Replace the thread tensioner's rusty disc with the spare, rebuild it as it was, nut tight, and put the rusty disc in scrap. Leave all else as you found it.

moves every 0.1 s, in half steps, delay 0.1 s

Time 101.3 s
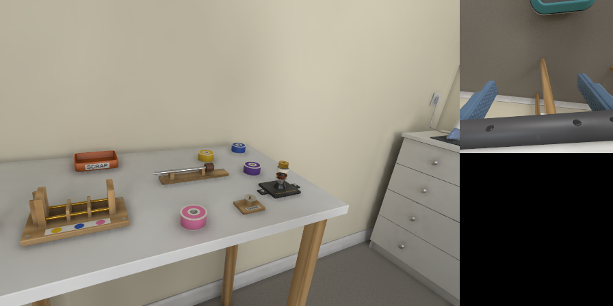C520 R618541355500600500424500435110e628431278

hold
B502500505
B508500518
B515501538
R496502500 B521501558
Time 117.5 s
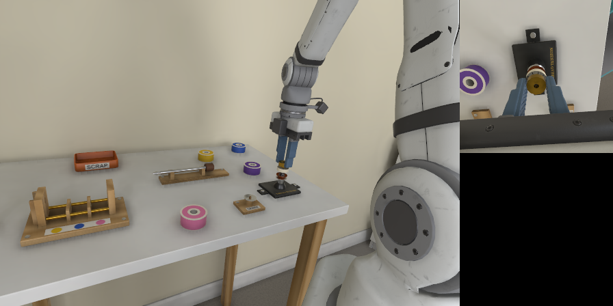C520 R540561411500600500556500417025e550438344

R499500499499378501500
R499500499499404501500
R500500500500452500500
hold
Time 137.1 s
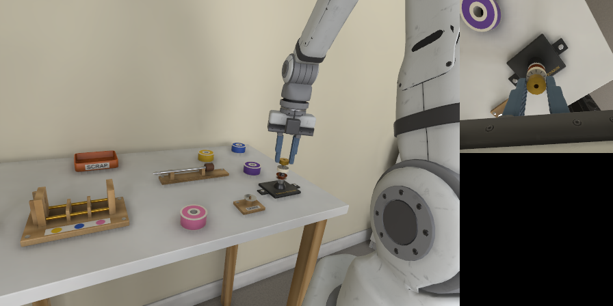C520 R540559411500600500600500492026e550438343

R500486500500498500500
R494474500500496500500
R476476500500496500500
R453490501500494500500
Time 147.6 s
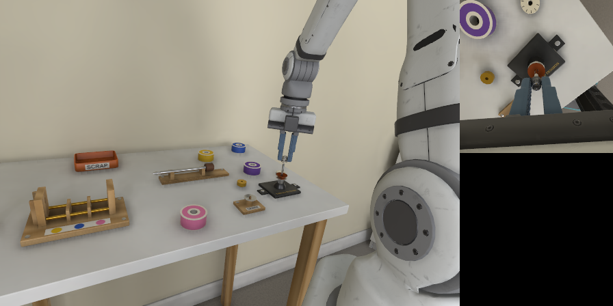C520 R540557411500600500598500479014e550437342

R466500494500484500500
R436500488500480500500
R410502484500482500500
R392510480499482501500
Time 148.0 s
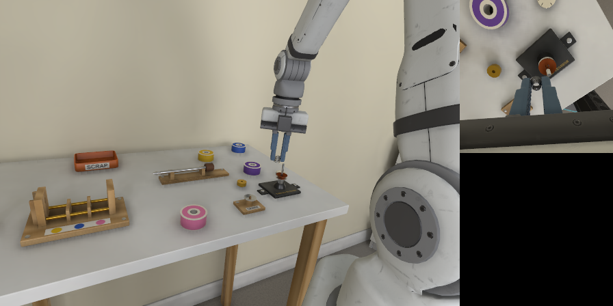C520 R533557410501600500599499488014e547437342

R388522479500480503500
R395550480500480503500
R410572481500482500500
R440576490500482500500
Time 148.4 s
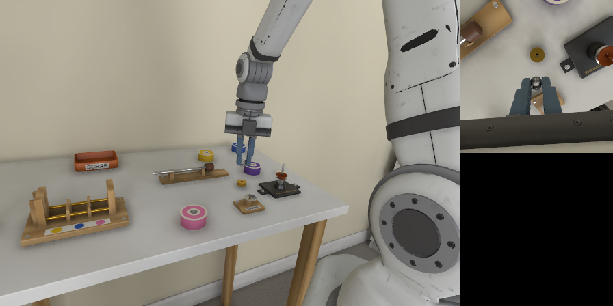C520 R510563405500600500600500503014e537440344

R470566495500482503500
R490546496500488503500
R497528500500496500517
R500512500
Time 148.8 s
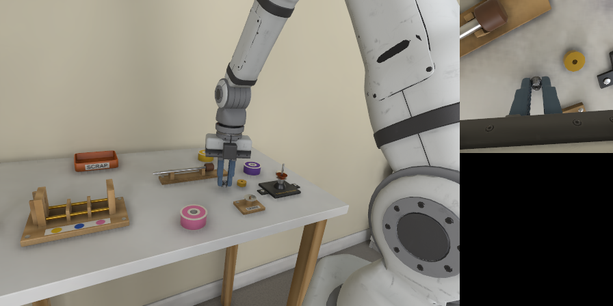C520 R502576403500600500599500514014e529446352

hold
hold
R500500500
hold
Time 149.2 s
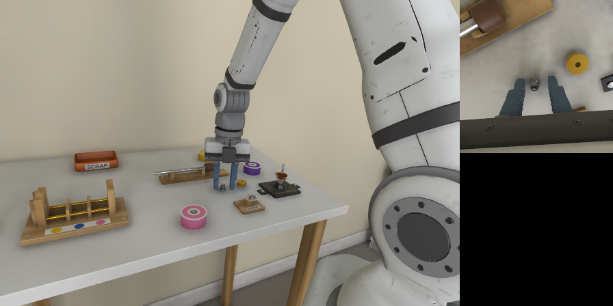C520 R501578403500600500599500514031e529446353

hold
hold
R500486500
R503470500500502500512
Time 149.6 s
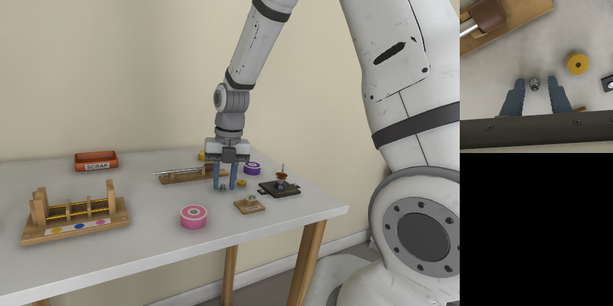C520 R501578403500600500599500514031e529446353

R511444502500506500500
R526424504500512500500
R550418510500516500500
R574428512500516500500
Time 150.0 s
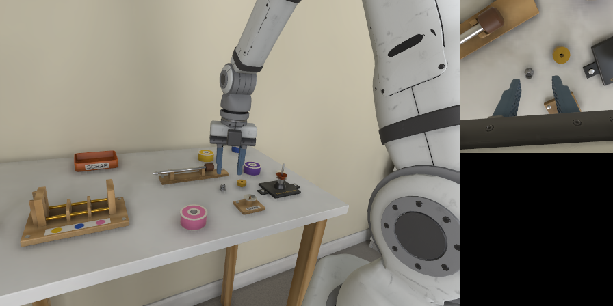C520 R505565404500600500600500508043e533442347

R593454518500516500500
R600478519500516500500
R603494519499516499500
R596498518499516499500
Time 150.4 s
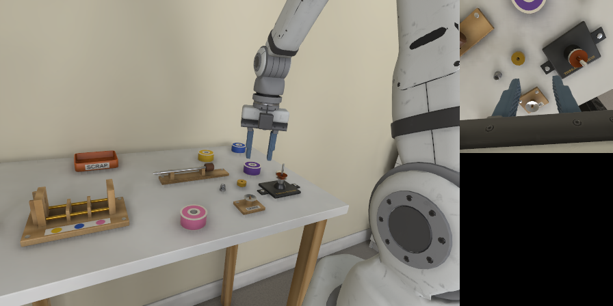C520 R525557408500600500600500496043e544437341

R576502514500516500500
R553506509501516499500
R527520505501514499500
R510536504500514500500
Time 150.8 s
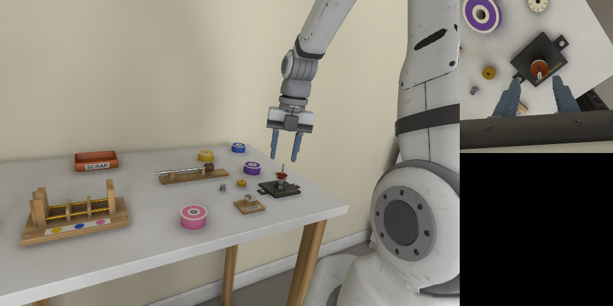C520 R540557411500600500599500484043e550437342

R501548501500510500500
R500548500
R499536499
R500524500
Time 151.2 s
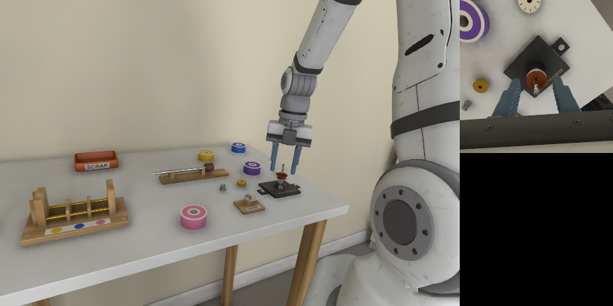C520 R540567411500600500598500479043e549440348

R500510500
hold
hold
R500500500500500500481
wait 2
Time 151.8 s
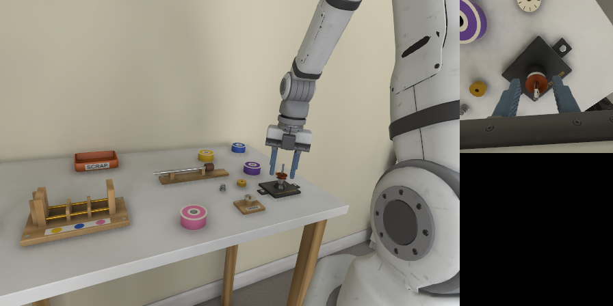C520 R540569411500600500598500479043e549441350

hold
hold
hold
R500478500
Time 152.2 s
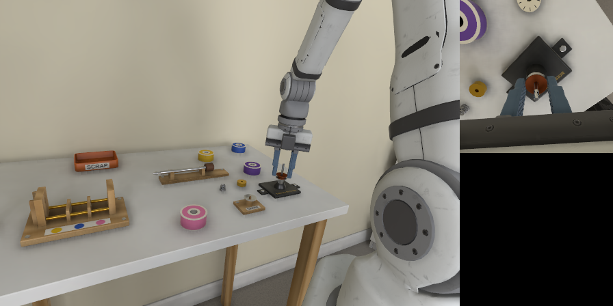C520 R540569411500600500598500479029e549441350

R500442500500500500493
R500434500500500500504
R500460500
R500488500
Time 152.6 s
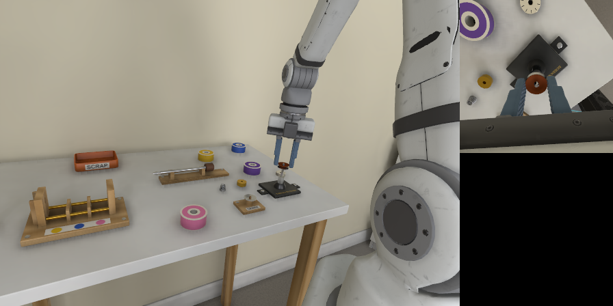C520 R540561411500600500598500479029e550438344

hold
hold
hold
hold
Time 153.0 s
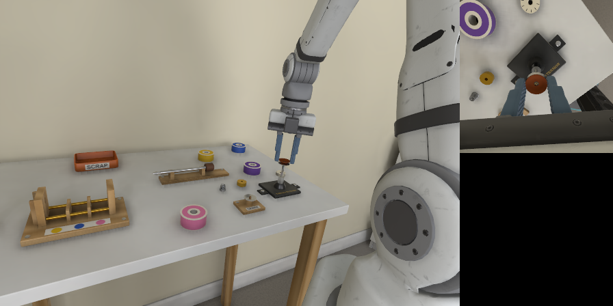C520 R540558411500600500598500479029e550437343

R500506500
R500514500
R499520501
R500524500
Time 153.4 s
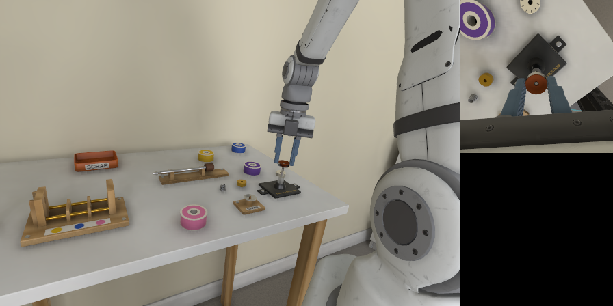C520 R540560411500600500598500479029e550438344

R500532500
R500536500
R500530500
R500520500500500500510
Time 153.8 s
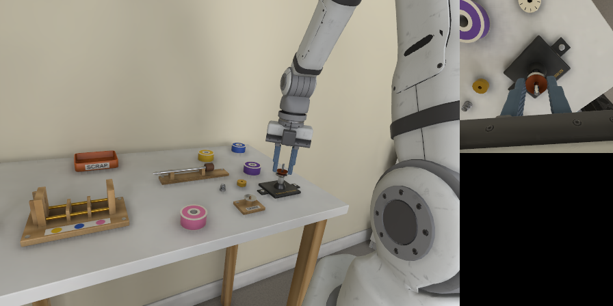C520 R540567411500600500598500479029e549440348

R500508500501500499508
hold
R500500500500500500500
R501500499
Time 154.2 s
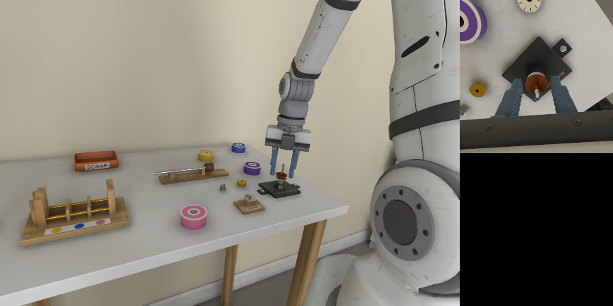C520 R540569411500600500598500479037e549441350

R501500499500500500488
hold
hold
R499500501500500500493
R500478500
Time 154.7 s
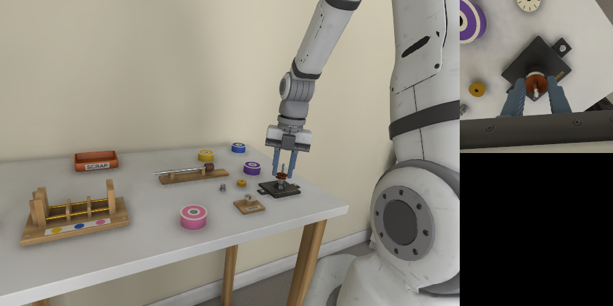C520 R540569411500600500598500479029e549441350

R500442500
R500434500
R500460500
hold
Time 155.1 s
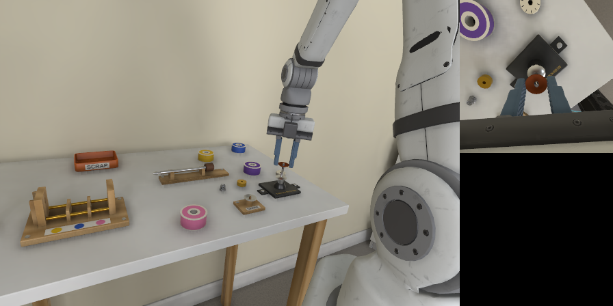C520 R540560411500600501598500479029e550438344

hold
hold
R487498494500490500500
R468500488500482500500
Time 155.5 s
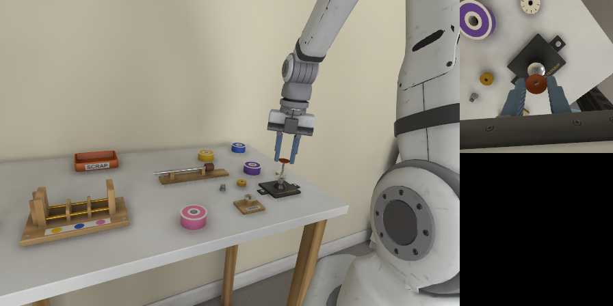C520 R540559411500600500598500479029e550437343

R439500475500480500500
R414500464500480500500
R398500458499478501500
R394502457499478501500
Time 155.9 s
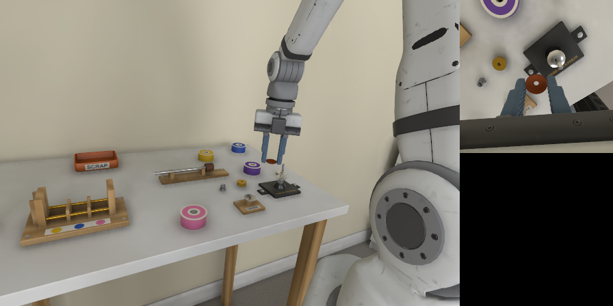C520 R528559406501600500600499493029e545437340

R392510456499478501500
R394524454499480501500
R403550459499480501500
R419572468499478501500
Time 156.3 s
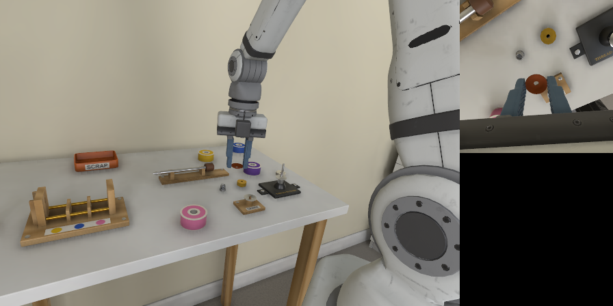C520 R506561397501600500600499509029e537437338

R449576479500478500500
R475566489501480501500
R493546496500488503500
R499528499499496501514
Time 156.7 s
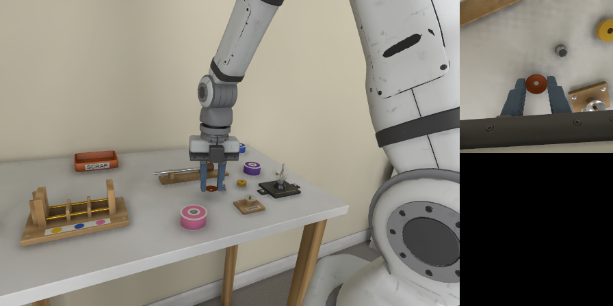C520 R493576392501600500597499524029e526443345

R500512500500500500500
hold
R500500500
hold
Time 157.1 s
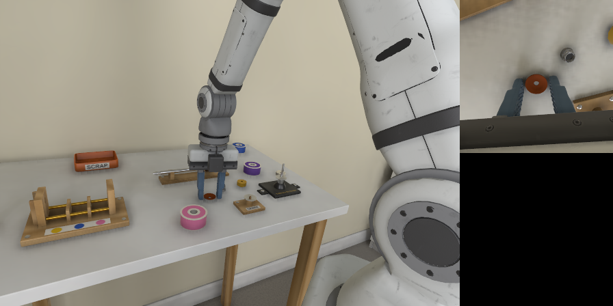C520 R493579391500600500597500526039e524445348

hold
hold
hold
R500486500
R501470499
